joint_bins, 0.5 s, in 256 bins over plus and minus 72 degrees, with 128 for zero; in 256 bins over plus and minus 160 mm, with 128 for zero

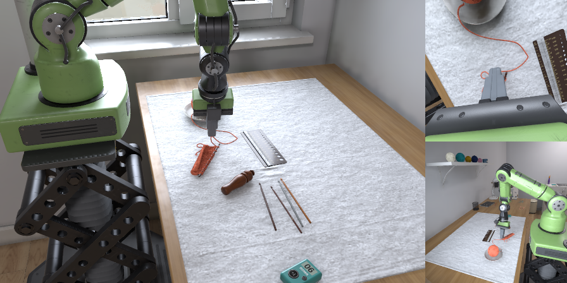R joints -4 56 -31 127 -39 2 86, 337 -12 47, 3 24 -97, 99 -16 0, 0. Torso joints 221. Camera 133 -842 584, 20 81 -56, 97 -24 0

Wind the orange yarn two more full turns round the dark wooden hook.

126 135 132 128 129 120 124 0 128
